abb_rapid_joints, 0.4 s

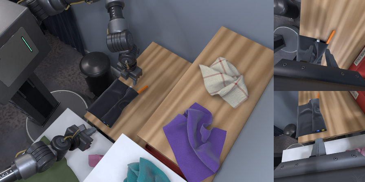R joints 92 41 -107 113 -31 2 -99, 514 -85 864, 14 69 -71, 98 -19 0, 0. L joints 113 23 -120 94 -67 20 59, 560 205 902, 0 -1 -100, 98 -20 0, 40. Torso joints 644. Base. Camera 858 -269 1842, -23 41 -88, 90 44 -3
T_ROB_R: MoveAbsJ [91.7,40.9,-106.8,112.9,-30.6,1.8,-98.9], vmax, fine, tool0;
T_ROB_R: g_MoveTo 0.0;
T_ROB_L: MoveAbsJ [113.0,22.5,-120.0,94.3,-67.3,19.7,58.9], vmax, fine, tool0;
T_ROB_L: g_MoveTo 40.5;
Set_torso [644.3];
Set_base [0.0,0.0,0.0];

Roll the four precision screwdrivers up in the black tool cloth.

T_ROB_R: MoveAbsJ [96.3,31.7,-108.9,109.3,-39.9,1.1,-91.8], vmax, fine, tool0;
T_ROB_R: g_MoveTo 8.0;
T_ROB_L: MoveAbsJ [111.2,23.9,-123.0,89.4,-66.3,19.5,50.3], vmax, fine, tool0;
T_ROB_L: g_MoveTo 34.5;
Set_base [-0.1,0.0,0.0];
